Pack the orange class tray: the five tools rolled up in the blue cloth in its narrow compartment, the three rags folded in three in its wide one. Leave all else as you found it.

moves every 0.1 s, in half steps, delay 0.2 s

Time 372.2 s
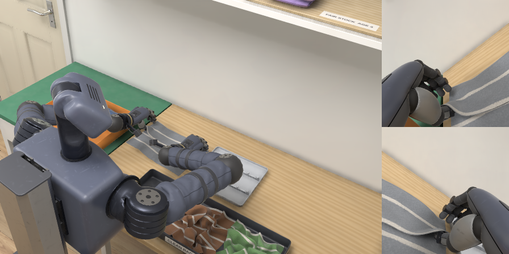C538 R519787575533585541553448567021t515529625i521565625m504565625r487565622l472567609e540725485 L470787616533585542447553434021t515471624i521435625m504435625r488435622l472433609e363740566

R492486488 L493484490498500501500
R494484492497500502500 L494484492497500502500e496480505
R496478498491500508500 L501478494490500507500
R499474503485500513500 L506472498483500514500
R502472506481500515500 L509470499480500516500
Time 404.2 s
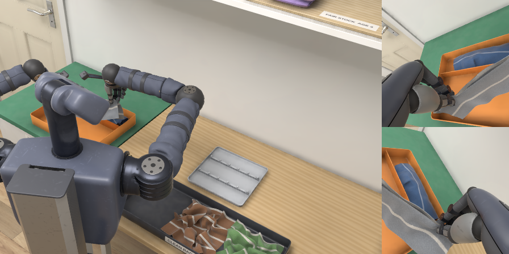C538 R433745601494600504494495600000t515539625i521550626m503549625r487547622l472549609e510698538 L378745603500600505490505401000t516460626i522447626m508449627r488453621l472451609e313713527

hold
R486502490501510502500 L488502511500510500500
R472506483501518502500 L475506520500518500500
R464508479501520502500 L468508524500522500500
R464508479501522502500 L468508524500524500500
R465508480499522503500 L474508525502524499500
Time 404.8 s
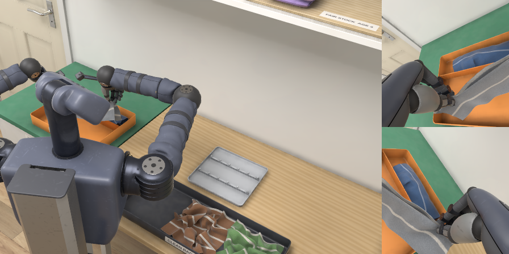C538 R429746599494600505503495600000t515539625i521550626m503549625r487547622l472549609e507698539 L375746606500600505482505402000t516460626i522447626m509449627r488453621l472451609e312713526

R465508480499522503500 L475508524502522499500
R462508480501522502500 L475508524500522500500
R462508480501522502500 L475506524500522500500
R466508482500518500500e452496504 L479506519500520500500
R471506486500516500500 L484506516500516500500
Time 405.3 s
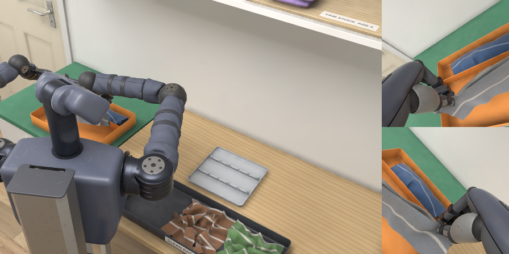C538 R419748594493599508524494597000t515539625i521550626m503549625r487547622l472549609e496699541 L368749613502600505461505408000t516460626i522447626m509449627r488453621l472451609e311715524

R472504488501514502500e463514503 L486506515500516500500
R472504488499514503500e468526503 L486504515501516502500
R472506488499516503500e462522502 L486504515501516502500
R473504489501514502500 L487504513500514500500
R483502492500508500500 L491502508500508500500
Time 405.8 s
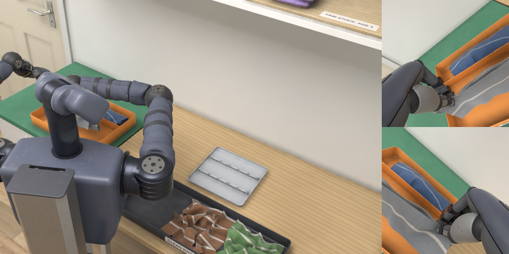C538 R411750590493599508538495592000t515539625i521550626m503549625r487547622l472549609e484701542 L364750617502600504447505416000t516460626i522447626m509449627r488453621l472451609e312716525

hold
hold
hold
R502500499
hold
